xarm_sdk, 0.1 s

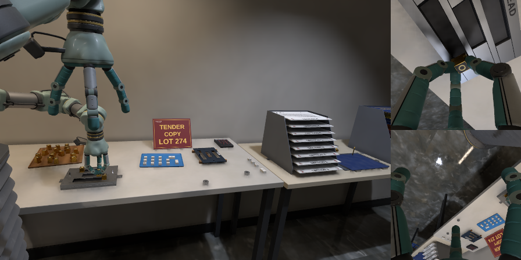R 421 -167 411, 0 0 -100, 0 100 0, 142, tips 0 -82 147, 71 41 147, -71 41 147. L 433 266 65, 1 8 -100, 17 98 8, 10, tips 0 25 149, 6 -4 145, -6 -4 145. Base. Camera 415 -653 519, 42 86 -29, 90 -43 6
right.set_servo_cartesian([420.7, -166.6, 410.8, 180.0, -0.1, -180.0])
right.set_gripper_position(850)
right.move_thumb(0.0, -81.8, 146.7)
right.move_index(70.7, 40.8, 146.7)
right.move_middle(-70.7, 40.8, 146.7)
left.set_servo_cartesian([433.2, 266.2, 64.7, 175.4, 0.0, 170.2])
left.set_gripper_position(62)
left.move_thumb(0.0, 24.8, 148.8)
left.move_index(6.2, -4.2, 144.8)
left.move_middle(-5.9, -4.2, 144.7)
base.move(0.0, 0.0, 0.0)

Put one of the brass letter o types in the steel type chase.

right.set_servo_cartesian([420.5, -166.1, 410.9, 180.0, -0.1, -180.0])
left.set_servo_cartesian([432.9, 266.4, 46.6, 175.7, 0.2, 170.2])
left.set_gripper_position(0)
left.move_thumb(0.0, 0.0, 137.7)
left.move_index(-4.0, 12.5, 133.5)
left.move_middle(4.6, 11.9, 134.0)
